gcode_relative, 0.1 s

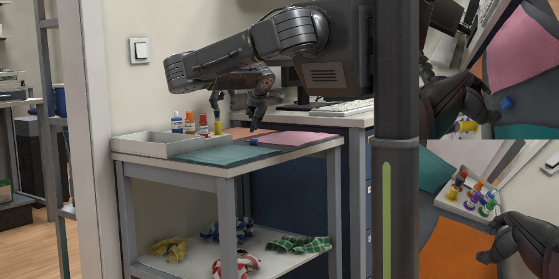R 640 -162 907, 0 0 -100, 41 91 0, 44, tips 12 11 105, 20 67 105, 6 67 105, -8 34 56, -18 33 50. L 423 -63 857, 31 15 -94, -44 90 0, 24, tips 13 -14 104, 13 -65 106, 5 -36 62, -8 -34 55, -18 -33 50. Base. Camera -671 1260 1095, 69 -71 -15, -72 -69 -5

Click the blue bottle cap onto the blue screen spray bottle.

T1 G91 G1 X0.0 Y0.0 Z0.0 A0.0 B0.0 C0.0 S43.9
T2 G91 G1 X-0.4 Y0.1 Z-1.6 A0.0 B0.0 C0.0 S24.6
